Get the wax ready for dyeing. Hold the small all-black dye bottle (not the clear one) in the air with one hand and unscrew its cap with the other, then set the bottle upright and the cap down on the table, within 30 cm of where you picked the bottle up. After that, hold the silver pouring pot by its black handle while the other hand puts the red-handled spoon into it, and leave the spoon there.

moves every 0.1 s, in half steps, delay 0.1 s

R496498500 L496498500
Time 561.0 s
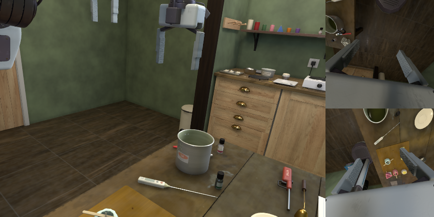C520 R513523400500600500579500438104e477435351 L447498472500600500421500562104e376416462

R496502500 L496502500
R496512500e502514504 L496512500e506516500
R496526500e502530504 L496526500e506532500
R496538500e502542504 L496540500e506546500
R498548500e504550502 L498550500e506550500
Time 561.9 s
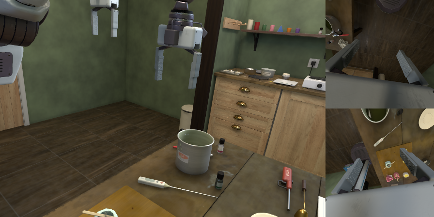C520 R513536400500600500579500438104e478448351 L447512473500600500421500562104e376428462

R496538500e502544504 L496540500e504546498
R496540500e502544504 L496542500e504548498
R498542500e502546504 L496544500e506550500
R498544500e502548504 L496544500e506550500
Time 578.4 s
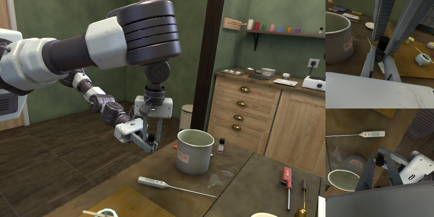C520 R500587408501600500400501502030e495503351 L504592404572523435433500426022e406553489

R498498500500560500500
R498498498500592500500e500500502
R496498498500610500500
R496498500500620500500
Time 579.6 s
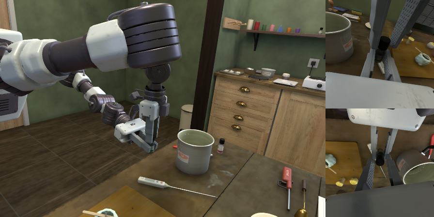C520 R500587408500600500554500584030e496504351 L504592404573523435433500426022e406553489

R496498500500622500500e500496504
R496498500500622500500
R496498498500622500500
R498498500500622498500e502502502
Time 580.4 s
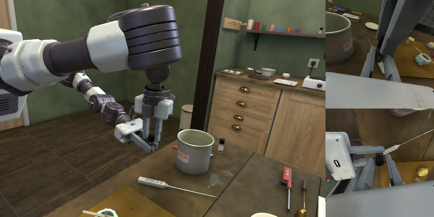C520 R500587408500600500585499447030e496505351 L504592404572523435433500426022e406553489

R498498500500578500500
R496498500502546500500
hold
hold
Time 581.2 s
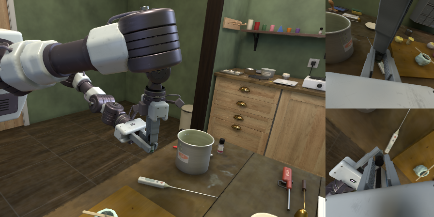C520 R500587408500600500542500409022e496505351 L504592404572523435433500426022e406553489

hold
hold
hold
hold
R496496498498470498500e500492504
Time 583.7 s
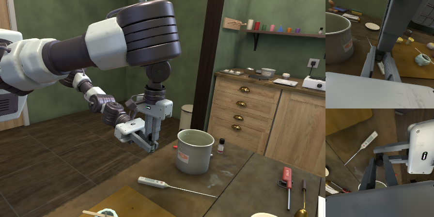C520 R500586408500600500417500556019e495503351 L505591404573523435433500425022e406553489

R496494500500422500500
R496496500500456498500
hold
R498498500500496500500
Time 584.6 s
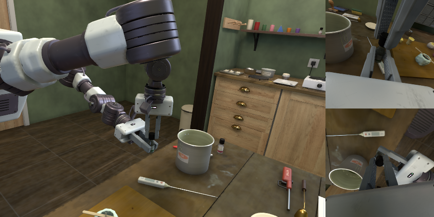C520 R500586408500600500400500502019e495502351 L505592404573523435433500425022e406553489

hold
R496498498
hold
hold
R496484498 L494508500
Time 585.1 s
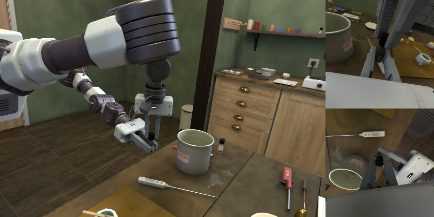C520 R500586408500600500400500502019e495502351 L504592404572523435433500426022e406553489

R496474498 L492520504
R498470500 L485540519
R498476502 L480554537
L478562545
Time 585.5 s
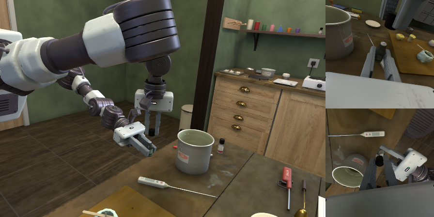C520 R500581408500600500400500502019e494501350 L503597406573523435433500425022e405556489

R502500502 L480560539
R518524501e506504508 L485552525
R532546504 L491544512
R538566504 L496532504
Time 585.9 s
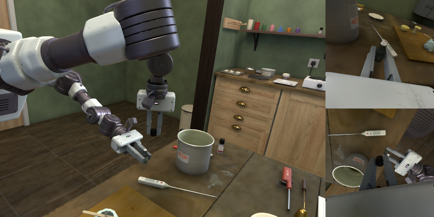C520 R503585409500600499400500502019e495501352 L500610413572523435433500426022e400565491

R536580506 L498526502
R524592503e521556515 L498514500
R512596503e521568511 L496506500
R502594500e518568507
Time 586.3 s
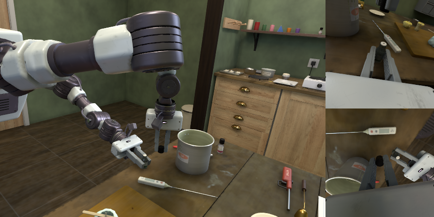C520 R509600409500600499400500502019e498507355 L500614414572523435433500426022e400567490

R498586500e514560509
R496570500e510550509
R498550500
R498528500
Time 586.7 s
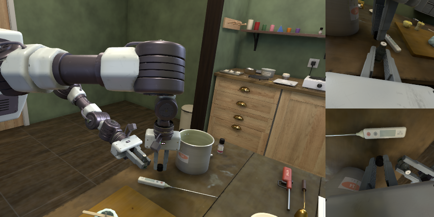C520 R509616409500600499400500502019e501519357 L500614414572523435433500426022e400567490

R498514500
R496506500
L498498500
hold
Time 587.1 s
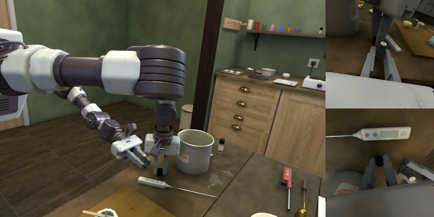C520 R509620410500600500400500502019e501521357 L500614414572523435433500426022e400567490

hold
hold
hold
L498496498
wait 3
L496498500
R498500500500500500516 L496500500500500500524
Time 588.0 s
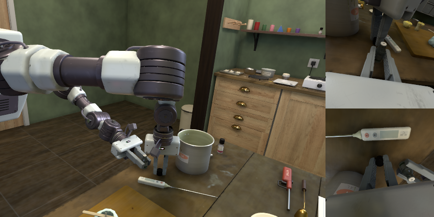C520 R509620409500600500400500502019e501521357 L500614413572523435433500426022e400567490

hold
hold
hold
hold
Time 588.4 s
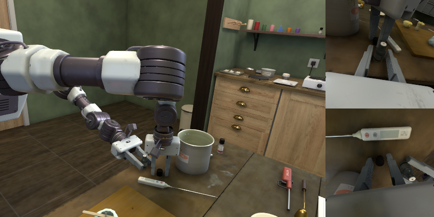C520 R509620410500600500400500502035e501521357 L500614414572523435433500426039e400567490

hold
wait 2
R496488500 L490494505
R496474500 L481488513
R496452500 L466478528
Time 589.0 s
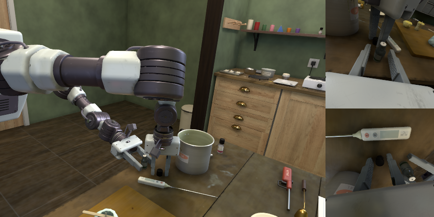C520 R509619409500600500400500502035e501520357 L499614414572523435433500425046e399567492

R498436504500498498493 L456470542500500500496e473470555
R501432518496488492500 L448464563500494500500e462464568
R506442538493474486500 L450460579500488500500
R512460567483454475500 L453458598500480500500
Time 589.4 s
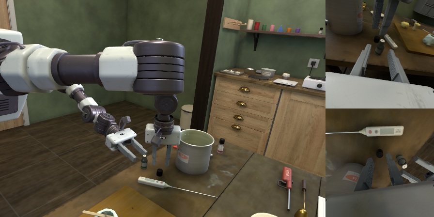C520 R509608411503600499400503497028e501515359 L491608424574524437435500424042e391560504

R517476591476440467500 L456454610500474500500
R518486603470432464500e496446682 L458454618500470500500
R518486607466430464500e476452693 L459454620500470500500
R520484607460430466500e453460700 L460452618500470500500
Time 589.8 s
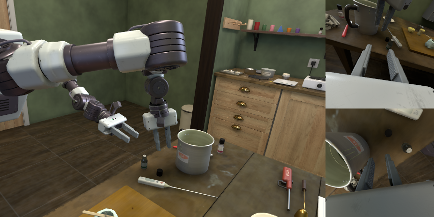C520 R513603429527596488412519456028e500505392 L482600446584524452450500413042e376554518

R518484605454434467500e433476699 L460454614500470500500
R521484601452438469500e420496686 L462458604500472498500
R521488595451444473500e417518660 L467464586500478498500
R524502575457456480500 L477474559500484500500
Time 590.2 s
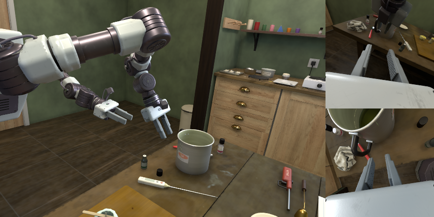C520 R518601450553582478445514418028e486503427 L475591468592524469468500405042e362548527

R527518552467468484500 L488484535500490500500
R529530522480482491500 L495492516
R528534502492492496500
R518524493498498498500
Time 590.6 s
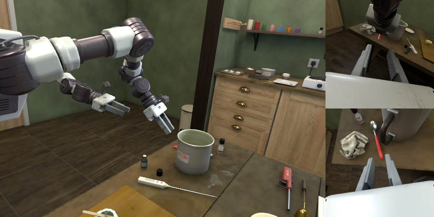C520 R522604460565572474462500407028e480509438 L473589475594524475474500403042e359547528

hold
hold
hold
hold
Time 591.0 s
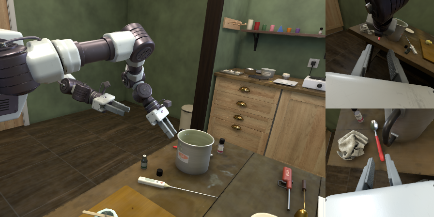C520 R524607459565571474463500407028e480512439 L473588474594524475474500403042e359546528

R500498498
L500500498
R500498496
L500500498
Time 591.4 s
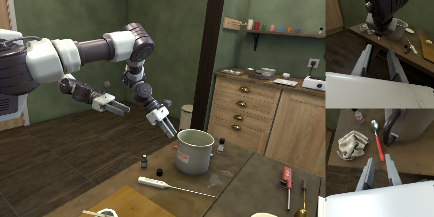C520 R525607459565571474463500407028e480512438 L473589474594524475474500403042e359546528

hold
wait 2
R504508496500500500496
R510518495
R519532491500498500500
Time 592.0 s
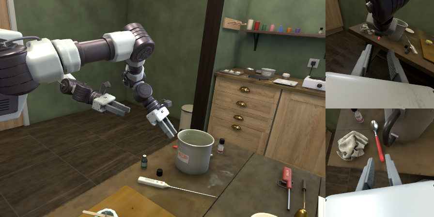C520 R525608458565571474463500407025e481513438 L473589474594524475474500403042e359547528

R523542489
R521542487
R519532489
R512520495e508534498
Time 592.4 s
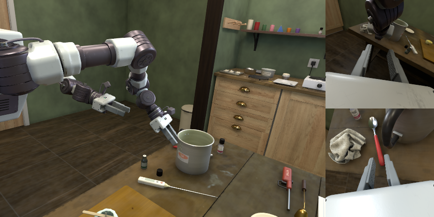C520 R529615457565571474464500407024e482518438 L473589474594524475474500403042e359547528

R506512496e510528493
R502506496
R502504496
hold
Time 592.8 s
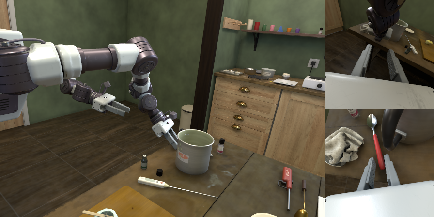C520 R531618456565571474464500407024e484522436 L473589474594524475474500403042e359547528

hold
hold
R500502498500500500486
hold
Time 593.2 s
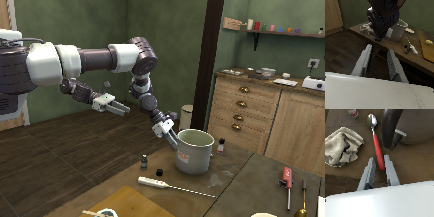C520 R532618456566571475464500407023e484522436 L473589474594524475474500403042e359547528

hold
L498498498
hold
hold
R498498498498500500495
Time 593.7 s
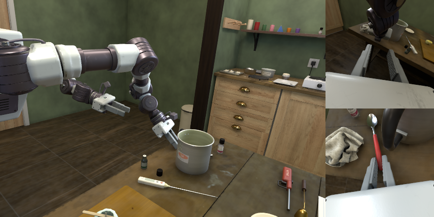C520 R532619456566571475464500407014e484523436 L473589474594524475474500403042e359547528

hold
hold
hold
hold
R494490502
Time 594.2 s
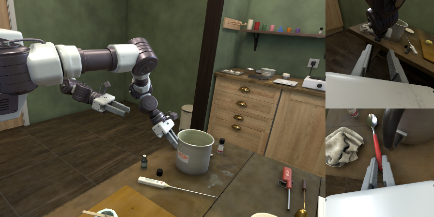C520 R532619456566571474464499407014e484523436 L473589474594524475474500404042e359547528

R490478507
R483456519
R475440527 L498498498
R472428533 L506500494
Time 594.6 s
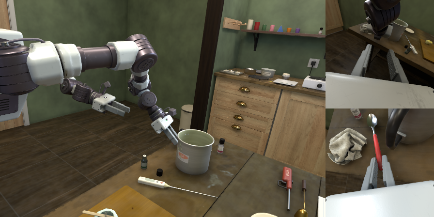C520 R530614459566571474464499407014e483520437 L473589474594524475474500403042e359547528

R472424531 L519504489
R479414521502500500500 L541508480e547510481
R486404505502500502500e482422491 L564512469e568510472
R499388486504500504500e488404471 L582516460e582516458
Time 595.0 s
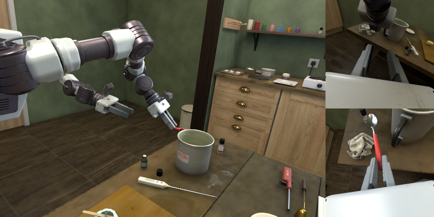C520 R525595464565571475464500407014e479506437 L481590471594524474474500404042e367548525

R506378470504500504500e487390453 L591518455500498500500e587522449
R508380460510502509500e498396428 L595518455e587524441
R508390456517504513500e511410404 L597516453e586524435
R508412454531508524500 L597518455e584522428
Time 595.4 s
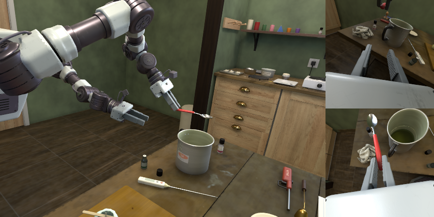C520 R526575459562575478464503407014e478489429 L497594464594524475474500403042e380551517

R509432450544512534500 L595520455
R505452446558520547500 L582516462
R503462444563524557500 L566512470
R501464444563528565500 L541506482
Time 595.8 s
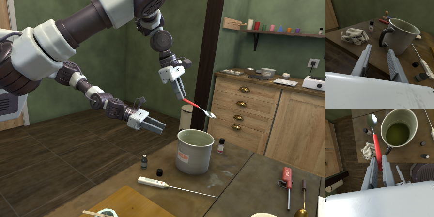C520 R528562447535594504449523417014e489480388 L517598455594524475474500403042e397556500

R499462444556528567500 L521504489
R499464450547526565500
R498466458539522558500
R498474468526516545500
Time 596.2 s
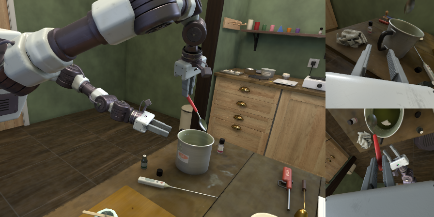C520 R528556438500595531428522434014e493489367 L520599453594524475474500403042e399557497

R497482478514510529500
R497490490507504514500 L498496500
hold
hold
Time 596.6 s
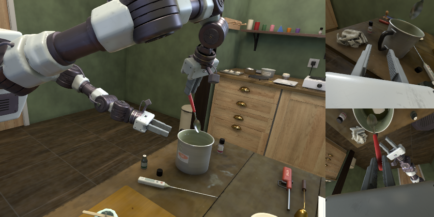C520 R529553435485590542421515441014e494493362 L520598454594524475474500403042e399557497

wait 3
R494498502 L496496502
hold
hold
L496498500
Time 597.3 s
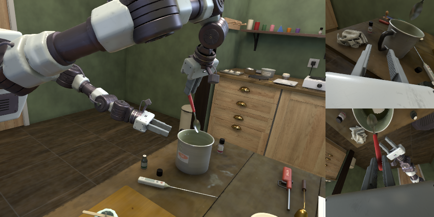C520 R528553435485590541421514441014e494493362 L520598454594524475474500403042e399557497

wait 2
R496498500 L506500496
L518504493
L537508486
L549512483
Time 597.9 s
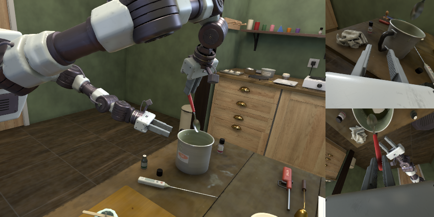C520 R528553435486590541421514441014e494493362 L522599453594524475474500403042e402558493

L551512483
L545510486
L533506490500498500500
L518504493
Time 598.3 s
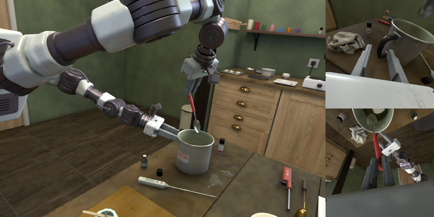C520 R528553435485590541421514441014e494493362 L533602450594524475474500403042e408561481

hold
L500498500
hold
L496496498500500500460
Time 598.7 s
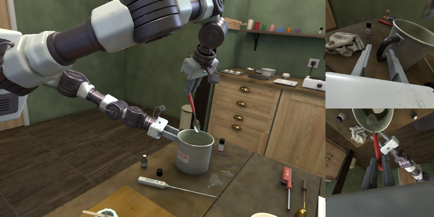C520 R528553435485590541421514441014e494493362 L535602450594524476475500403042e409561478

L496496498500500500460
L496496500500500500460
hold
hold
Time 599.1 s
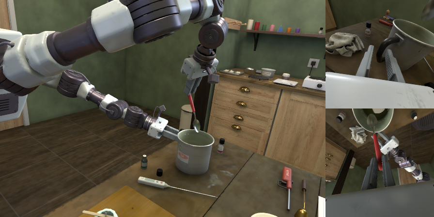C520 R528553435485590541421514441014e494493362 L535602449594524476475500403027e409561478

hold
hold
hold
hold
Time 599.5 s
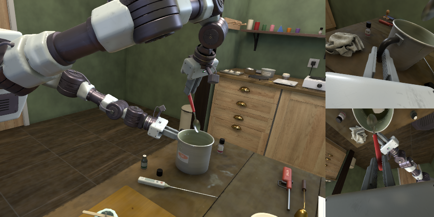C520 R528553435485590541421514441014e494493362 L535602449594524475475499403016e409561478

hold
R496510500498502500500
R494526500
R494550502
